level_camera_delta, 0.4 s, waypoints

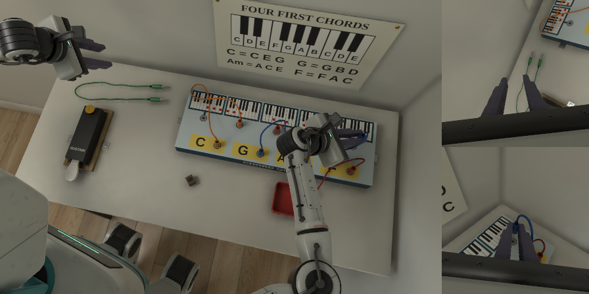R 345 873 329, 79 56 26, 30 0 -95, 13. L -328 736 508, 24 86 44, 35 35 -87, 36. Base. Camera 994, -3 94 33, 100 3 0

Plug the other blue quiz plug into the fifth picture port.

R502507500500500500487 L500500500 B500500500
